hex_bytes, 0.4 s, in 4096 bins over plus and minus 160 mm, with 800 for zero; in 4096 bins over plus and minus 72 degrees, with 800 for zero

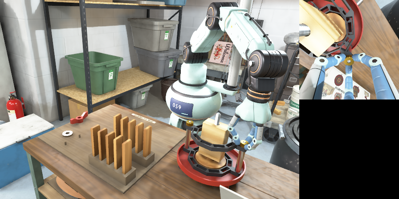R 311 381 576, -2 100 2, 93 2 -36, 19, tips 0 -18 146, 15 9 145, -15 8 145. Base. Camera 549, 2 39 92, 100 -4 0

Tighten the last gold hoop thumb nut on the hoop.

7F27FD7FE7FB7F7D1CF77800800800800800800800800800800800800
